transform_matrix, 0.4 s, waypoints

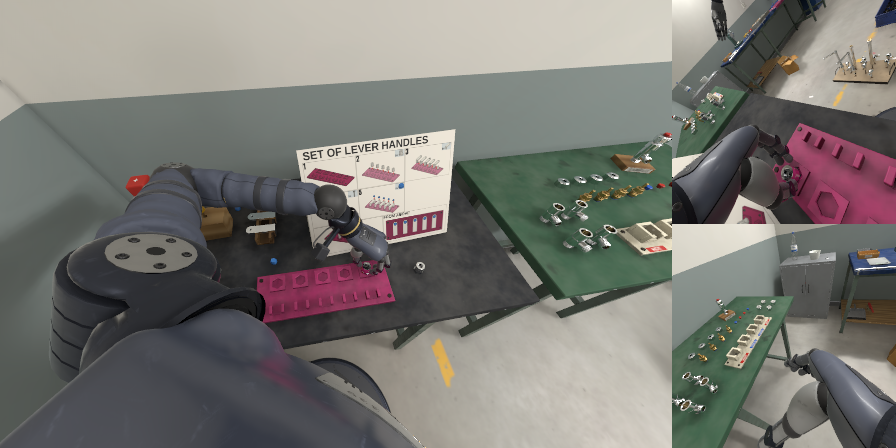R 617 -613 1128, 38 57 -73, 70 -69 -17, 96, tips 15 -12 123, 21 106 124, 4 106 125, -13 107 122, -28 104 102. L 382 133 928, 3 1 -100, -26 96 0, 25, tips 15 -26 124, 24 -63 126, 6 -68 125, -10 -43 56, -22 -42 51. Base. Head 35 52. Camera 112 43 1458, 50 35 -79, 57 -82 0
right matrix: 0.601 0.705 0.378 0.617 0.453 -0.689 0.565 -0.613 0.659 -0.168 -0.733 1.128; gripper: 0.096; thumb: 0.015 -0.012 0.123; index: 0.021 0.106 0.124; middle: 0.004 0.106 0.125; ring: -0.013 0.107 0.122; little: -0.028 0.104 0.102
left matrix: -0.964 -0.264 0.030 0.382 -0.264 0.964 0.007 0.133 -0.031 -0.001 -1.000 0.928; gripper: 0.025; thumb: 0.015 -0.026 0.124; index: 0.024 -0.063 0.126; middle: 0.006 -0.068 0.125; ring: -0.010 -0.043 0.056; little: -0.022 -0.042 0.051
base: 0.000 0.000 0.000
head: 0.611 0.910

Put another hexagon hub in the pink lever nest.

right matrix: 0.601 0.705 0.378 0.617 0.453 -0.689 0.565 -0.613 0.659 -0.168 -0.734 1.128
left matrix: -0.964 -0.264 0.029 0.381 -0.264 0.964 0.008 0.133 -0.030 0.000 -1.000 0.942; gripper: 0.054; thumb: 0.015 -0.012 0.124; index: 0.024 -0.081 0.126; middle: 0.006 -0.081 0.125; ring: -0.010 -0.039 0.064; little: -0.021 -0.039 0.059
